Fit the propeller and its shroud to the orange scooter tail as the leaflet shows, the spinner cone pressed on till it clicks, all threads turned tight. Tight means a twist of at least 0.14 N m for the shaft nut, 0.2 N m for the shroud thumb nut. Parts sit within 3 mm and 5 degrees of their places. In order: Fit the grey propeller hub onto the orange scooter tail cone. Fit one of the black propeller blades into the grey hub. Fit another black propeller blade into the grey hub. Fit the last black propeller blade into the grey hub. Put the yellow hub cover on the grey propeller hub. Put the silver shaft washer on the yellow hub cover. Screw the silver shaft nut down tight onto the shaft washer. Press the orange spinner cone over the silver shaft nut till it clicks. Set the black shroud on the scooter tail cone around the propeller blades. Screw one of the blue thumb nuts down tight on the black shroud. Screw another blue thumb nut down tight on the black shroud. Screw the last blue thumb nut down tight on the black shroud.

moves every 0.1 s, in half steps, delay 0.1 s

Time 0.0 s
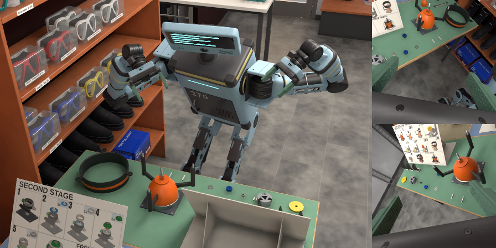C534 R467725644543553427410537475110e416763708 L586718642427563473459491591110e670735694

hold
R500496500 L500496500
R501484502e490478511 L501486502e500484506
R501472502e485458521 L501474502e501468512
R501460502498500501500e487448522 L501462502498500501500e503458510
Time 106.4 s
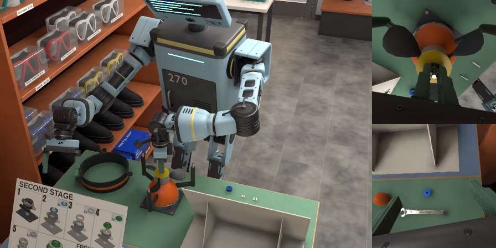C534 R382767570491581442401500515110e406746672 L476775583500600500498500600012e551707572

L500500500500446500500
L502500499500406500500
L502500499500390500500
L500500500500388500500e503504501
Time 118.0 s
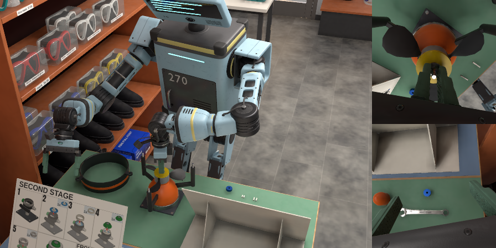C534 R382767570491581442401500515110e406745672 L476776583500600500498500600013e551708572

L500500500500444500500e502500499
L502500499500406500500
L502500499500390500500
L500500500500388500500e502506499
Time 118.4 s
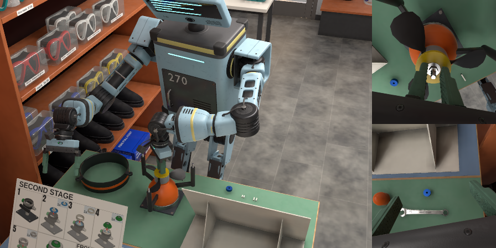C534 R382767570491581442401500515110e406745672 L476776583500600500450500587021e551708572

L500500500500386500500
L500500500502386499500
L500500500502386499500e501506502
L500502500500386500500
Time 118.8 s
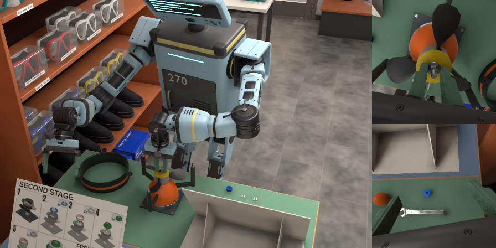C534 R382767570491581442401500515110e406746672 L476776583500600500402500518021e552710572

L500500500500388500500
L500502500502386499500
L500500500502386499500e500506500
L500500500500386500500
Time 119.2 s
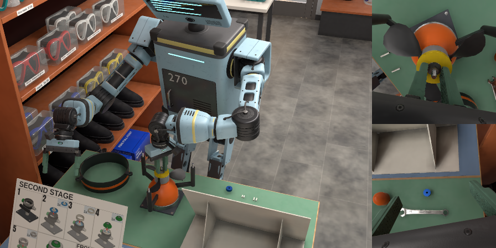C534 R382767570491581442401500515110e406745672 L476776583500600500423500437021e552712572

L500498500500386500500
L500500500502388499500
L500502500502388499500e499508503
L500500500502386499500
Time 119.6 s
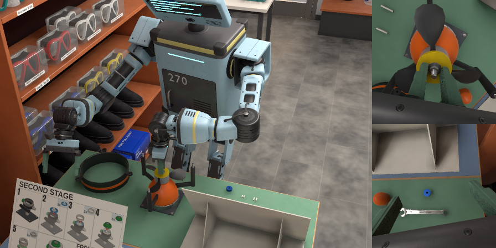C534 R382767570491581442401500515110e406745672 L476776583500600500498500400021e553715573

L500498500500386500500
L500502500500388500500
L500500500502388499500e499510503
L500500500502386499500
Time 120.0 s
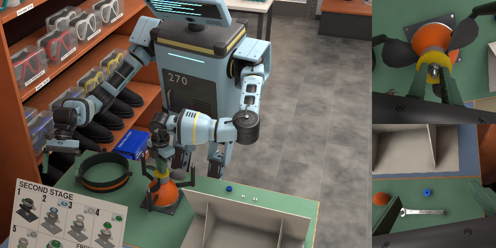C534 R382767570491581442401500515110e406745672 L476776583500600500575500434021e553717573

L500500500500386500500
L500502500500386500500
L500500500502388499500e501512502
L500500500502396499479
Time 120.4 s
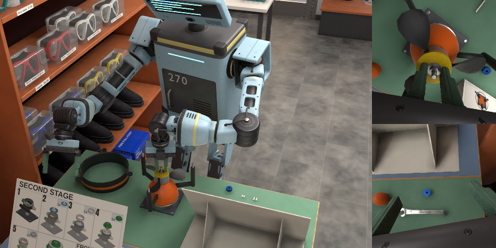C534 R382767570491581442401500515110e406745672 L476776583500600500599500514021e553720574

L499500498500434500500
L500500500
hold
L500500500500508500500
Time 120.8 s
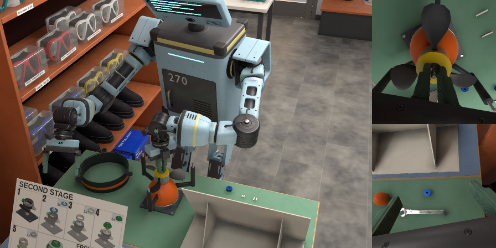C534 R382767570491581442401500515110e406745672 L476776583500600500586500552012e553722574

L500500500498548501500
L500500500498592501500
L500500500500610500500e500480496
L500500500500612500500
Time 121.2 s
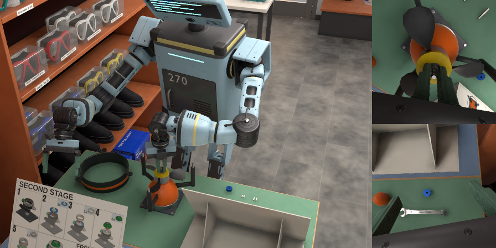C534 R382767570491581442401500515110e406745672 L476776583500600500600500507012e553721574

L500500500498614501500
L500500500498614501500
L500500500500614500500e499482496
L500500500500614500500
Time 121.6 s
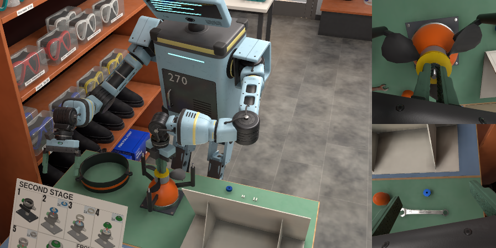C534 R382767570491581442401500515110e406745672 L476776583500600500570500429012e553718573

L500500500500614500500
L500500500498614501500
L500500500498614501500e499486496
L500500500500616500500
